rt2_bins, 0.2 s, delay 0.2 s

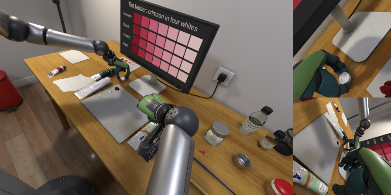R 530 6 126, 38 30 -87, -34 92 18, 42, tips 15 18 125, 21 76 125, 4 75 125, -12 76 122, -28 78 109. L 566 397 16, 4 1 -100, -100 1 -4, 20, tips 15 -27 124, 24 -63 126, 6 -61 125, -10 -40 59, -21 -41 54. Camera 324 -261 520, 41 61 -68, 89 -44 13

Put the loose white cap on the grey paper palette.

0 128 128 128 128 128 128 143 128 128 128 128 128 128 128 128 128 128 128 128 128 128 128 124 120 144 128 128 126 241 128 128 128 128 128 128 128 128 128 128 128 128 128 127 127
